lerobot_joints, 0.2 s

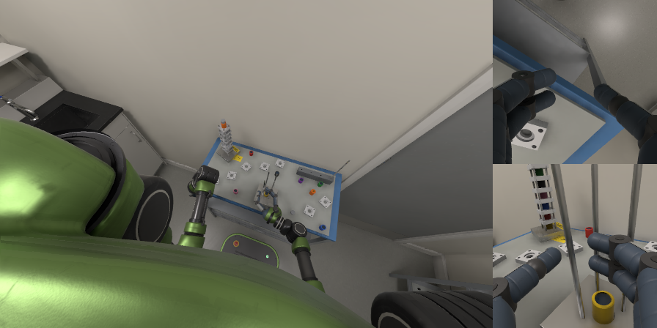R joints -21 -22 87 105 -60 -29, 388 39 121, 79 61 -1, 61 -79 0, 24, tips 0 -21 145, 12 20 147, -12 20 147. L joints 14 -21 114 -39 -103 -80, 283 339 58, 0 0 -100, -50 87 0, 35, tips 0 27 145, 12 -25 147, -12 -25 147. Torso joints 772. Base. Camera 93 23 910, 46 17 -87, 34 -94 0
{"right_j1.pos": -20.9, "right_j2.pos": -22.3, "right_j3.pos": 87.0, "right_j4.pos": 105.3, "right_j5.pos": -60.4, "right_j6.pos": -29.1, "right_grip.pos": 19, "right_thumb_x.pos": 0.0, "right_thumb_y.pos": -21.5, "right_thumb_z.pos": 145.4, "right_index_x.pos": 11.5, "right_index_y.pos": 20.2, "right_index_z.pos": 147.0, "right_middle_x.pos": -11.5, "right_middle_y.pos": 19.9, "right_middle_z.pos": 146.6, "left_j1.pos": 13.6, "left_j2.pos": -21.1, "left_j3.pos": 114.4, "left_j4.pos": -39.2, "left_j5.pos": -102.9, "left_j6.pos": -79.6, "left_grip.pos": 28, "left_thumb_x.pos": 0.0, "left_thumb_y.pos": 26.5, "left_thumb_z.pos": 145.2, "left_index_x.pos": 11.5, "left_index_y.pos": -25.4, "left_index_z.pos": 146.5, "left_middle_x.pos": -11.5, "left_middle_y.pos": -25.4, "left_middle_z.pos": 146.5, "t1.pos": 771.6, "forward.pos": 0.0, "left.pos": 0.0, "turn_left.pos": 0.0}

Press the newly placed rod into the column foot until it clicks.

{"right_j1.pos": -20.9, "right_j2.pos": -25.9, "right_j3.pos": 98.5, "right_j4.pos": 100.7, "right_j5.pos": -58.6, "right_j6.pos": -20.1, "right_grip.pos": 20, "right_thumb_x.pos": 0.0, "right_thumb_y.pos": -21.6, "right_thumb_z.pos": 145.3, "right_index_x.pos": 11.5, "right_index_y.pos": 20.2, "right_index_z.pos": 146.2, "right_middle_x.pos": -11.5, "right_middle_y.pos": 20.1, "right_middle_z.pos": 146.6, "left_j1.pos": 13.6, "left_j2.pos": -21.1, "left_j3.pos": 114.4, "left_j4.pos": -39.2, "left_j5.pos": -102.9, "left_j6.pos": -79.6, "left_grip.pos": 28, "left_thumb_x.pos": 0.0, "left_thumb_y.pos": 26.6, "left_thumb_z.pos": 144.8, "left_index_x.pos": 11.5, "left_index_y.pos": -25.4, "left_index_z.pos": 147.2, "left_middle_x.pos": -11.5, "left_middle_y.pos": -25.4, "left_middle_z.pos": 147.2, "t1.pos": 771.6, "forward.pos": 0.0, "left.pos": 0.0, "turn_left.pos": 0.0}
